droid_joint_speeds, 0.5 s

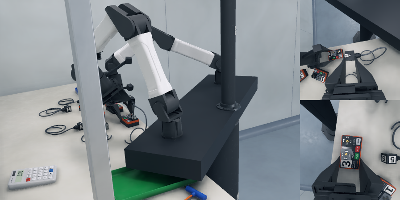R joints 32 64 59 64 74 67, 398 12 22, -24 18 -95, 59 81 0, 54. L joints 12 22 105 64 60 54, 319 126 161, -26 -45 -85, -72 68 -14, 27. Camera -363 1256 588, 43 -84 -32, -90 -43 -7

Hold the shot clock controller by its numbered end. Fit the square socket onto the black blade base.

[0.00, 0.00, 0.00, 0.00, 0.00, 0.00, 0.41, 0.01, 0.49, -0.10, -0.21, -0.23, 0.19, 0.78]
